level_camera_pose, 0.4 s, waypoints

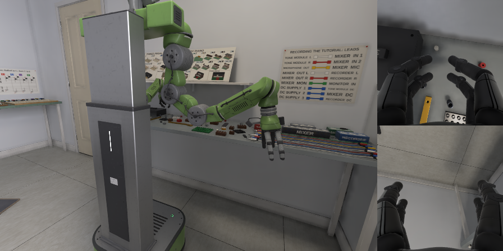R 348 266 670, 18 98 -9, 23 5 97, 126, tips 18 -74 147, 18 74 147, -18 74 147, -18 -74 147. L -201 220 1644, 19 80 57, 95 0 -32, 27, tips 18 21 146, 18 -22 147, -18 -21 147, -18 22 147. Base. Camera 1107, 1 24 97, 100 -2 0
R587567417518598491523505597126t500500500i500500500m500500500r500500500 L450555661519580557595500468027t500500500i500500500m500500500r500500500 B500500500

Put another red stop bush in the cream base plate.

L489565659530575559589500455027
